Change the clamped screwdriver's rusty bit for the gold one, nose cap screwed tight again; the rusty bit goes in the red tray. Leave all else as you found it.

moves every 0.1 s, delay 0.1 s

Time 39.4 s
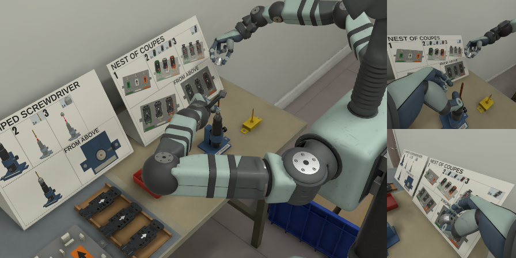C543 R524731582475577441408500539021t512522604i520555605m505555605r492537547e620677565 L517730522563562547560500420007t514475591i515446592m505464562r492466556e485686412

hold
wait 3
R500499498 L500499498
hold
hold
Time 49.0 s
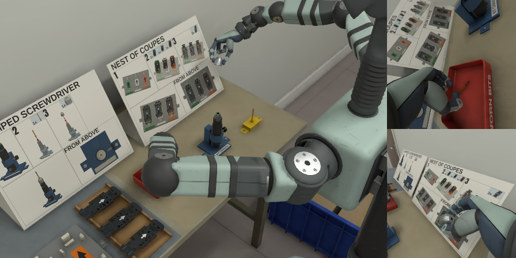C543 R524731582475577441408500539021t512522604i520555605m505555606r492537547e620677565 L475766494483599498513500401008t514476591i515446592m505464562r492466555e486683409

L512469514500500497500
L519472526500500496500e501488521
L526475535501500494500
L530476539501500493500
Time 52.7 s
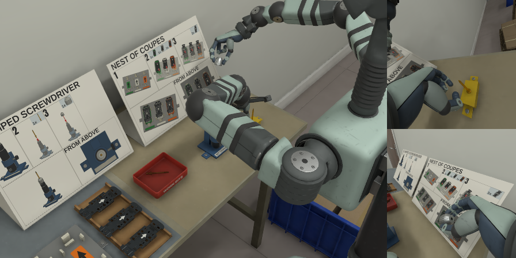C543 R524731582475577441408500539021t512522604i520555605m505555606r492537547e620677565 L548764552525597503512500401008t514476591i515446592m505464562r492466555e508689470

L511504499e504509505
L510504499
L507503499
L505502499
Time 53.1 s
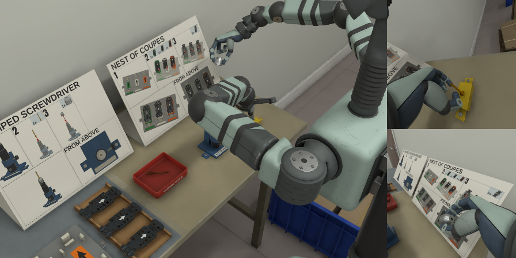C543 R524731582475577441408500539021t512522604i520555605m505555606r492537547e620677565 L552766552525597503512500401008t514476591i515446592m505464562r492466555e510691471

hold
hold
Lt500498500i500502500
Lt500495500i500505500
hold
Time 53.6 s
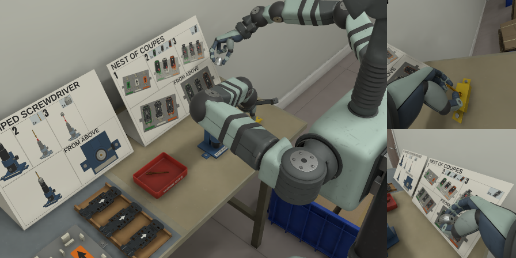C543 R524731582475577441408500539021t512522604i520555605m505555606r492537547e620677565 L553767552525597503512500401007t514475591i515447592m505464562r492466555e510691472

Li501506500
Li501506500
Lt500498500i501506500
Lt500497499i500505499
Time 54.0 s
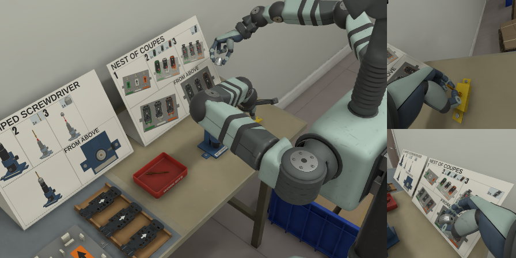C543 R524731582475577441408500539021t512522604i520555605m505555606r492537547e620677565 L553767552525597503512500401000t514471591i516454592m505464562r492466555e510691472

Lt500501499i500501499
Lt500498498i500503498m500500499
Lt501497498i501504497m500500497r500500498
hold
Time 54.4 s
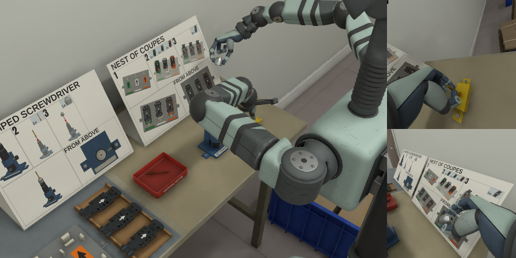C543 R524731582475577441408500539021t512522604i520555605m505555606r492537547e620677565 L553767552525597503512500401000t514470590i516456592m505464562r492466555e510691471

Lt501496498i501504498m500500497r500500498
Lm500500497r500500498
Lt500496499r500500498
Lm500500497r500500498
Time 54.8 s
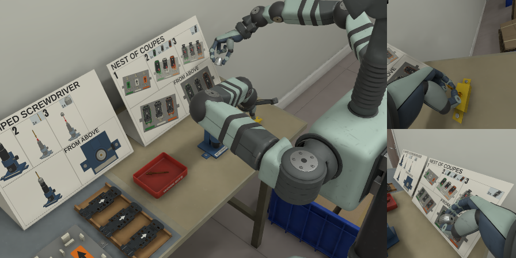C543 R524731582475577441408500539021t512522604i520555605m505555606r492537547e620677565 L553767552525597503512500401000t515470590i516456592m505463557r492466552e510691471

L500498498
R501498496502498500500 L500496498r500500498
R501497493504496500500 L500492499m500499498r500500498
R502494488507492500500 L500487499
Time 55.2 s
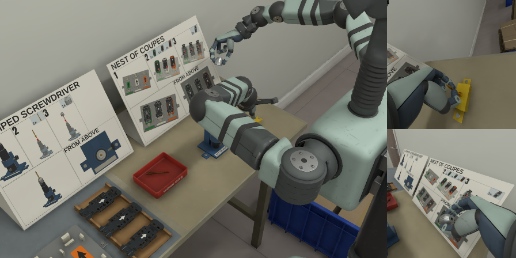C543 R524731581476578442407499537021t512522604i520555605m505555606r492537547e620677565 L553766552525597503512500401000t514470590i516456592m505463555r492466550e510691471

R503492484510489501500 L500482498
R504489479514485501500 L499476497r500499499
R504489476516482500500 L497471496
R504488474517481500500e496482493 L490470490500497499500
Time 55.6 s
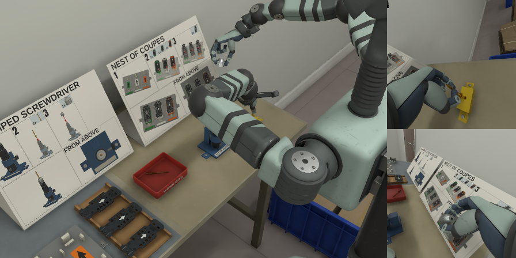C543 R526728574487588454402494516021t512522604i520555605m505555606r492537547e620669562 L553756552525597503512500401000t514470590i516456592m505462554r492465548e509684470

R505488473517481501500 L482470483500495499500
R505488473517481501500 L475470476500494500500
R505488473517481500500 L472468473500493500500
R505488473517481500500 L470468471500493500500e481483467
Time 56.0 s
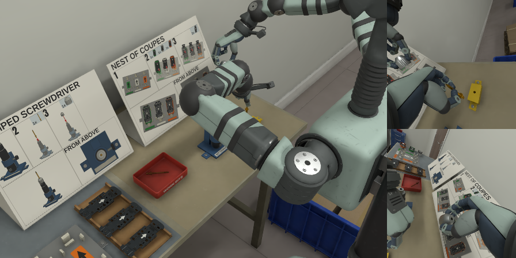C543 R528724565496596471401493490021t512522604i520555605m505555606r492537547e620662560 L545745545525597505519500402000t514470590i516456592m505462554r492465548e504677463

R506489474517481501500 L470468471500493500500
R505491478515483501500 L470468471500493500500
R505493481512486500500 L471468472500493500500
R504495487508491500500 L472470474499493500500
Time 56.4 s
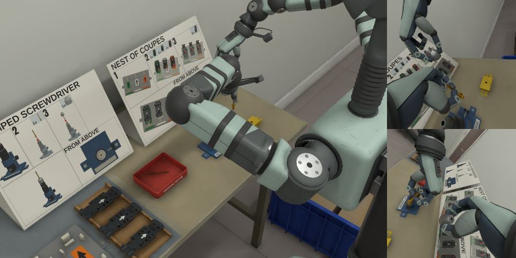C543 R530720556500600495407498462021t512522604i520555605m505555606r492537547e619651553 L530730532525597509531501405000t514470590i516456592m505462554r492465548e496667445

R502496491505495500500 L475475476499494500500
R501497496503497500500 L481486482500496500500
R501499498501499500500 L487497487500497500500e495504486
L494505493
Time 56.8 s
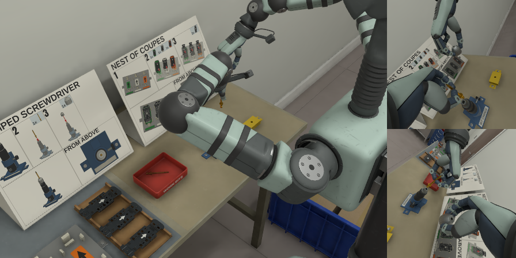C543 R530719554500600501410500457021t512522604i520555605m505555606r492537547e619649552 L522724525524596510537500407000t514470590i516456592m505462554r492465548e494664436

L499508497
L501506499
hold
hold
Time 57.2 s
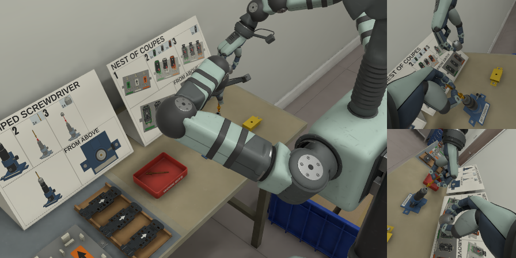C543 R530719554500600500409500458021t512522604i520555605m505555606r492537547e619649552 L521727524524597510538500407000t514470590i516456592m505462554r492465548e492666434

hold
L500501500501500501500
L500503500503500502500
L501504500503500503500
L501503499503500503500
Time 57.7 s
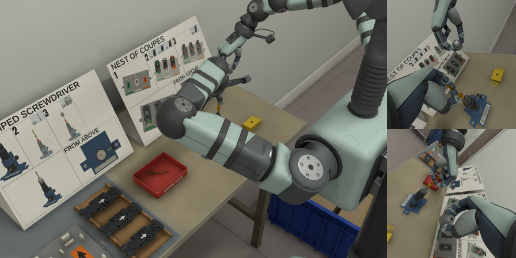C543 R530719554500600500409500458021t512522604i520555605m505555606r492537547e619649552 L520727524523597512538503407000t514470590i516456592m505462554r492465548e492667434

L501502499t501496498
hold
hold
hold
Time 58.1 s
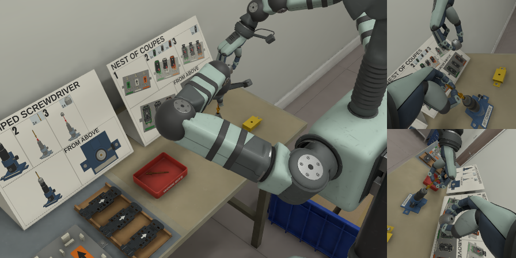C543 R530719554500600500409500458021t512522604i520555605m505555606r492537547e619649552 L520728524521597514537505407000t515470590i516456592m505462554r492465548e492667434

hold
hold
L501499500
hold
hold
L501500499
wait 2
L501500499501500500500
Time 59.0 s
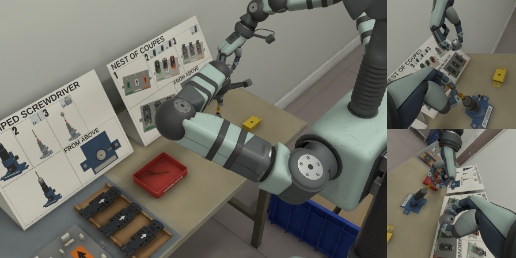C543 R530719554500600500409500458021t512522604i520555605m505555606r492537547e619649552 L520729525521597514538505407000t515470590i516456592m505462554r492465548e492667434

L501500498
L501501498501500501500
L501502498
L501503499500500500500
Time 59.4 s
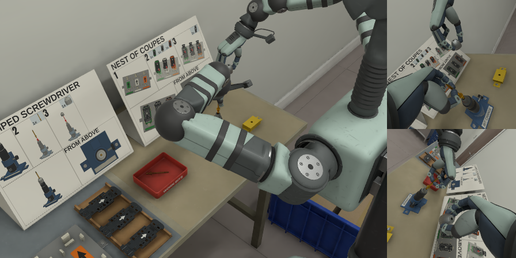C543 R530719554500600500409500458021t512522604i520555605m505555606r492537547e619649552 L520729525520597515538507408000t515470590i516456592m505462554r492465548e492668434

L500503499
L500502499
hold
hold
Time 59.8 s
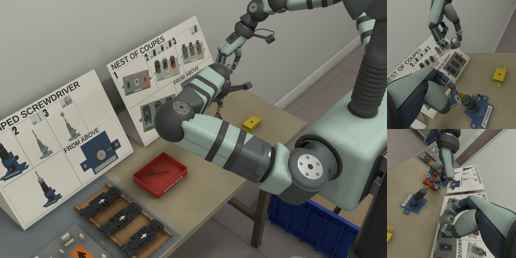C543 R530719554500600500409500458021t512522604i520555605m505555606r492537547e619649552 L520730525520597515537506408000t515470590i516456592m505462554r492465548e491669434

hold
L501501499
L501504499
L501505499
L501504499t501497499i500503498
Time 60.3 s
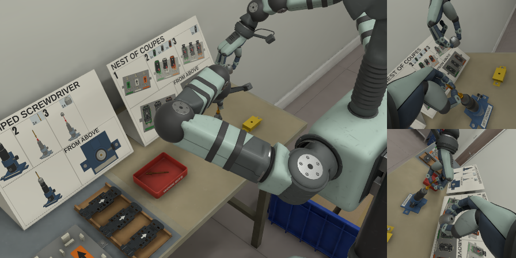C543 R530719554500600500409500458021t512522604i520555605m505555606r492537547e619649552 L521731524520597515538506408000t515470590i516456592m505462554r492465548e491669434

L501503499t500499500i500501500
L501501499t500501500i500499500
hold
Lt500501500i500499500
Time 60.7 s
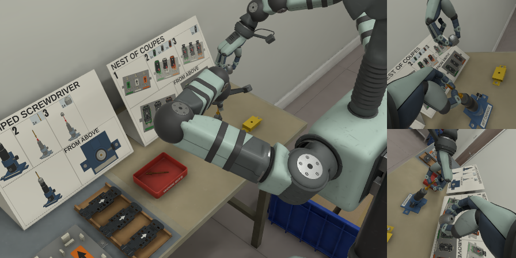C543 R530719554500600500409500458021t512522604i520555605m505555606r492537547e619649552 L521733524520597515538506408000t515470590i516455592m505462554r492465548e491670434

Lt500501500i500499500
Lt500503500i500497500
Lt500506500i499492499m500501503r500501502
Lm500500505r500501504
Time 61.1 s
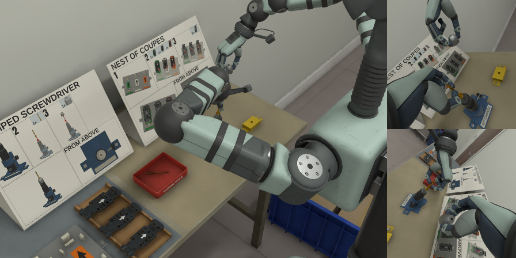C543 R530719554500600500409500458021t512522604i520555605m505555606r492537547e619649552 L521733524520597515538506408002t514473590i516453592m505463554r492465548e491670434

Lt500502500m500501506r500501505
R500499498500499500500 L500499499m500500505r500501504
R499499494500494500500 L496498498t500499500r500500503
R498498488500487500500 L492497495m500500502r500500502
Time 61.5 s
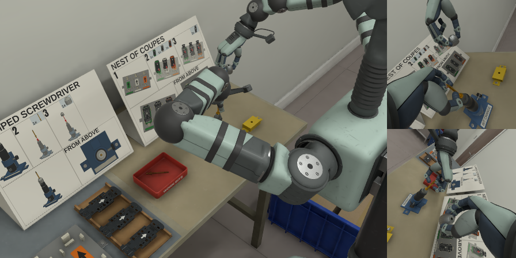C543 R530719554500600500410500456021t512522604i520555605m505555606r492537547e619649552 L520732524520597515537506408008t514476590i515446591m505464561r492466554e491670434

R495498476500481500500 L485495492
R491497465500478500500 L479493489m500500501
R488496455500476500500 L474493487501499498500
R487496449500475500500 L471493486503497495500
